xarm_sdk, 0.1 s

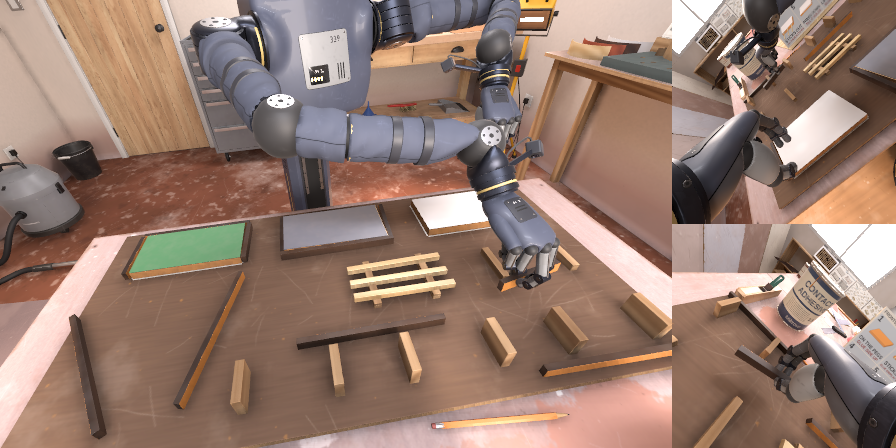R 687 43 87, 15 -2 -99, 98 -11 15, 5, tips 15 38 124, 23 58 125, 6 58 125, -9 41 57, -21 40 52. L 417 245 144, 0 -1 -100, -87 49 0, 31, tips 15 -24 124, 24 -70 125, 6 -70 125, -10 -40 66, -21 -39 60. Base. Camera 850 -361 482, -70 34 -63, 48 88 -6
right.set_servo_cartesian([686.8, 42.7, 86.9, 171.5, 0.0, 83.5])
right.set_gripper_position(43)
right.move_thumb(15.2, 38.1, 123.7)
right.move_index(23.0, 58.2, 124.8)
right.move_middle(5.6, 57.8, 124.7)
right.move_ring(-9.4, 40.9, 57.3)
right.move_little(-21.1, 40.1, 52.3)
left.set_servo_cartesian([416.8, 244.8, 143.7, -179.7, -0.6, -119.5])
left.set_gripper_position(277)
left.move_thumb(14.6, -23.6, 124.3)
left.move_index(23.5, -70.0, 125.4)
left.move_middle(5.9, -69.6, 125.0)
left.move_ring(-9.9, -40.1, 66.1)
left.move_little(-21.3, -39.2, 59.5)
base.move(0.0, 0.0, 0.0)

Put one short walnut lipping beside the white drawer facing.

right.set_servo_cartesian([654.2, 42.4, 86.8, 172.2, -0.1, 93.0])
right.set_gripper_position(0)
right.move_thumb(17.2, 56.1, 116.7)
right.move_index(21.7, 49.9, 121.8)
right.move_middle(5.6, 48.7, 120.7)
right.move_ring(-10.4, 41.9, 56.3)
right.move_little(-21.1, 41.1, 51.3)
left.set_servo_cartesian([416.6, 244.8, 143.6, -179.8, -0.6, -119.5])
left.set_gripper_position(280)
left.move_thumb(15.0, -23.8, 124.9)
left.move_index(24.1, -69.5, 125.1)
left.move_little(-21.0, -39.3, 59.6)
